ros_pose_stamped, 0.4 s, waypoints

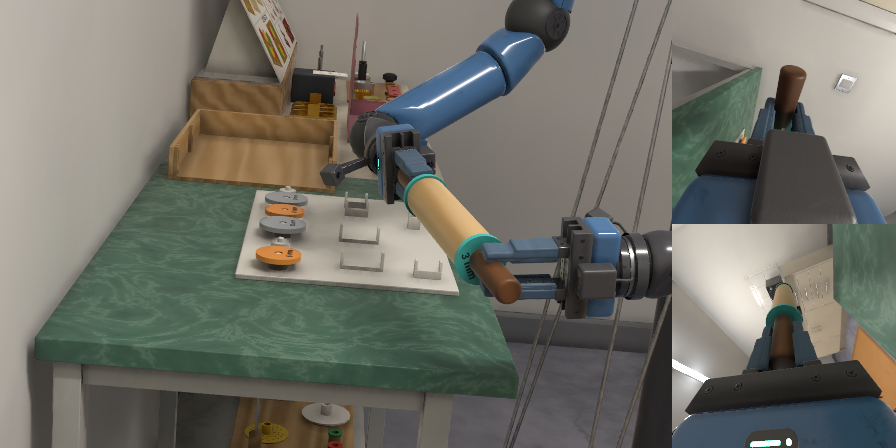R 454 -8 157, 29 95 -6, -17 -1 -99, 27. L 537 254 139, 89 -44 -9, 12 4 99, 27. Base. Camera 1241 1092 476, -50 -82 -27, -86 50 9
right_pose: {position: {x: 0.4544, y: -0.0085, z: 0.1573}, orientation: {x: -0.710, y: 0.164, z: -0.048, w: 0.683}}
right_gripper: {position: 0.0270}
left_pose: {position: {x: 0.5372, y: 0.2538, z: 0.1395}, orientation: {x: 0.610, y: 0.417, z: 0.331, w: 0.587}}
left_gripper: {position: 0.0272}
base: {forward: 0.0000, left: 0.0000, turn_left: 0.000}

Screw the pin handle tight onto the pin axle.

right_pose: {position: {x: 0.4536, y: -0.0082, z: 0.1580}, orientation: {x: -0.710, y: 0.167, z: -0.045, w: 0.683}}
right_gripper: {position: 0.0520}
left_pose: {position: {x: 0.5370, y: 0.2537, z: 0.1411}, orientation: {x: 0.602, y: 0.422, z: 0.330, w: 0.592}}
left_gripper: {position: 0.0000}
base: {forward: -0.0001, left: -0.0002, turn_left: 0.000}
